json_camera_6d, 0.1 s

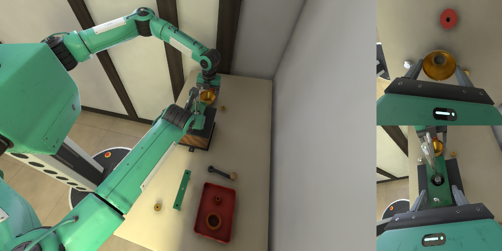R 21 -24 670, 24 -4 97, 95 19 -23, 66. L 103 -156 893, 5 60 80, 95 21 -23, 83. Base. Camera 1474, -6 -60 -80
{"right": {"position": [0.021, -0.024, 0.670], "rotation": [0.178, -0.980, -0.085, 0.954, 0.193, -0.228], "gripper": 0.066}, "left": {"position": [0.103, -0.156, 0.893], "rotation": [0.306, -0.769, 0.560, 0.950, 0.215, -0.225], "gripper": 0.083}, "base": [0.000, 0.000, 0.000]}

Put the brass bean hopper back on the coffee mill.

{"right": {"position": [0.021, -0.024, 0.669], "rotation": [0.177, -0.981, -0.085, 0.954, 0.192, -0.229], "gripper": 0.074}, "left": {"position": [0.103, -0.156, 0.894], "rotation": [0.306, -0.770, 0.560, 0.950, 0.213, -0.226], "gripper": 0.073}, "base": [0.000, 0.000, 0.000]}
